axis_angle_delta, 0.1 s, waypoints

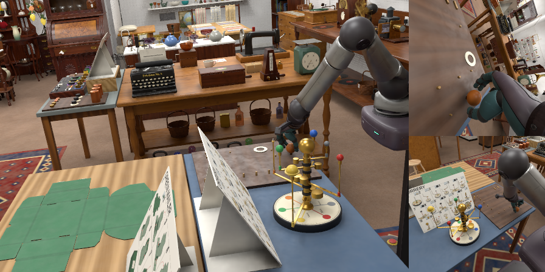R 409 -126 46, -30 -17 -94, 50 -87 0, 50, tips 15 15 124, 24 79 125, 6 79 125, -10 40 66, -22 39 59. Base. Camera 773 1422 736, -1 -93 -36, -99 5 -9

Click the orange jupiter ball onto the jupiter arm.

position: 0.0 0.0 0.0; rotation: 0.32 -0.57 0.76 0.5; gripper: 4.8; thumb: 0.0 0.3 0.0; index: 0.0 -0.2 0.0; middle: 0.0 -0.3 0.0; ring: 0.0 0.0 -0.1; little: 0.0 0.0 0.0
base: 0.0 0.0 0.0
